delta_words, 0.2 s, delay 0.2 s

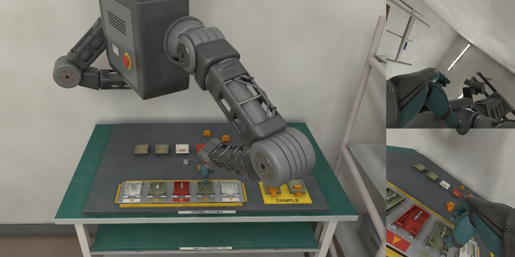R 44 793 905, -1 100 2, -1 -2 100, 23, tips 15 21 125, 15 73 125, 7 43 74, -10 40 66. L -84 355 1175, -24 -90 -37, -97 22 10, 96, tips 15 12 123, 21 -106 124, 4 -106 125, -13 -107 122. Base. Camera 873, 0 54 84, 100 0 0

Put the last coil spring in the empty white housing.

R right 32 up 13 away 12 open 1t500499500i500501500m500500499r500500500 L right 0t500500500m500500500 B500500500
